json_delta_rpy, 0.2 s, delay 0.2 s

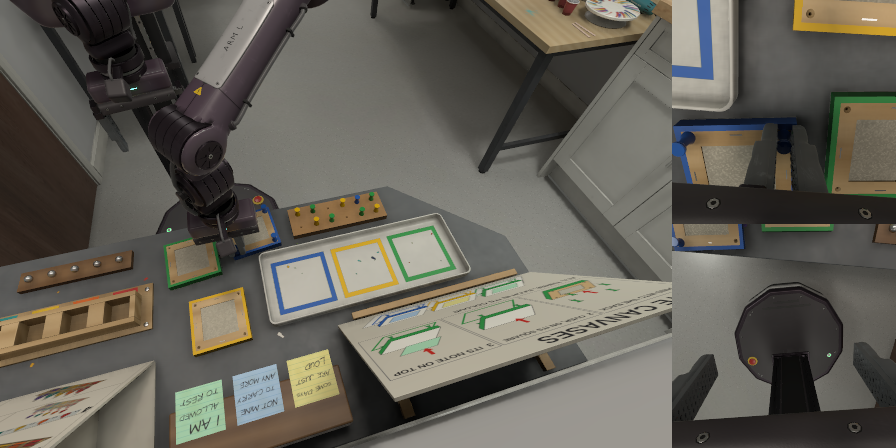R 308 1 995, 0 0 -100, 0 -100 0, 110. L 489 55 828, 0 0 -100, -17 -99 0, 10. Base. Camera 873 77 1415, -50 26 -83, 43 90 2

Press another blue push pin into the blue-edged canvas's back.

{"left": {"grip": 0.21}}
